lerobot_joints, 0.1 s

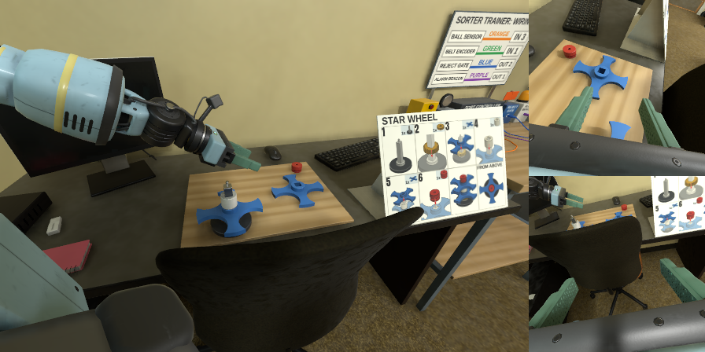R joints 88 40 -8 143 -91 86 19, 405 -133 276, 43 79 -44, 88 -47 1, 110. L joints 41 126 -22 120 -3 9 -66, 535 418 181, 77 -33 -54, -40 -91 -1, 62. Torso joints 255. Base. Head 44 32. Camera 223 63 428, 61 59 -53, 70 -71 0
{"right_j1.pos": 88.4, "right_j2.pos": 40.4, "right_j3.pos": -7.7, "right_j4.pos": 142.8, "right_j5.pos": -90.6, "right_j6.pos": 86.2, "right_j7.pos": 19.3, "right_grip.pos": 100, "left_j1.pos": 41.2, "left_j2.pos": 125.9, "left_j3.pos": -21.9, "left_j4.pos": 119.9, "left_j5.pos": -2.5, "left_j6.pos": 8.9, "left_j7.pos": -66.2, "left_grip.pos": 56, "t1.pos": 254.6, "forward.pos": 0.0, "left.pos": 0.0, "turn_left.pos": 0.0, "pan.pos": 44.4, "tilt.pos": 32.1}

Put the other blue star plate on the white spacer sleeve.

{"right_j1.pos": 88.3, "right_j2.pos": 40.4, "right_j3.pos": -7.6, "right_j4.pos": 142.8, "right_j5.pos": -90.5, "right_j6.pos": 86.1, "right_j7.pos": 19.3, "right_grip.pos": 100, "left_j1.pos": 24.9, "left_j2.pos": 123.7, "left_j3.pos": -6.5, "left_j4.pos": 108.4, "left_j5.pos": -4.0, "left_j6.pos": 14.8, "left_j7.pos": -66.3, "left_grip.pos": 56, "t1.pos": 254.6, "forward.pos": 0.0, "left.pos": 0.0, "turn_left.pos": 0.0, "pan.pos": 44.3, "tilt.pos": 32.1}
